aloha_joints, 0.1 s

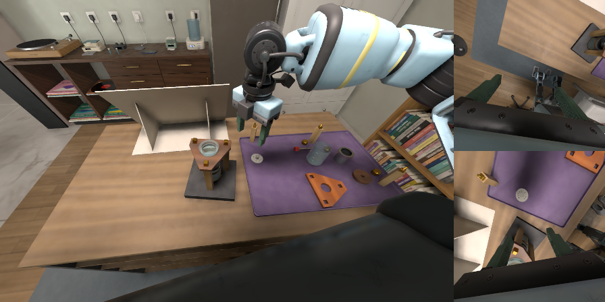R joints 134 39 -96 106 -77 91 -50, 483 -167 207, 0 0 -100, -89 -45 0, 69. L joints 156 64 -82 121 -51 115 -113, 329 300 383, 0 0 -100, 0 -100 0, 110. Torso joints 384. Base. Camera 197 -20 503, 62 -17 -76, -26 -97 0
[2.724, 1.121, -1.426, 2.110, -0.899, 2.011, -1.974, 1.00, 2.342, 0.677, -1.673, 1.858, -1.350, 1.583, -0.864, 0.62, 0.384, 0.000, 0.000, 0.000]

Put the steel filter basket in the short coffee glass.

[2.724, 1.120, -1.427, 2.110, -0.899, 2.011, -1.974, 1.00, 2.340, 0.822, -1.666, 1.912, -1.366, 1.611, -0.959, 0.62, 0.384, 0.000, 0.000, 0.000]
